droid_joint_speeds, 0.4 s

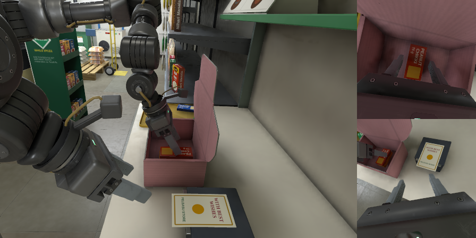R joints 115 25 -126 130 -33 -34 -37, 515 -78 146, 53 43 -73, 63 -78 0, 63. L joints 102 22 -118 113 -68 -27 8, 566 189 58, 47 8 -88, 15 -99 -1, 66. Torso joints 734. Base. Camera 603 -347 405, -6 89 -44, 99 10 6

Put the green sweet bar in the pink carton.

[0.00, -0.01, 0.00, -0.01, 0.00, 0.00, 0.00, 0.42, 0.45, 0.19, -0.07, 0.29, -0.06, 0.40, 0.30, 0.40, 0.000, 0.000, 0.000, 0.000]
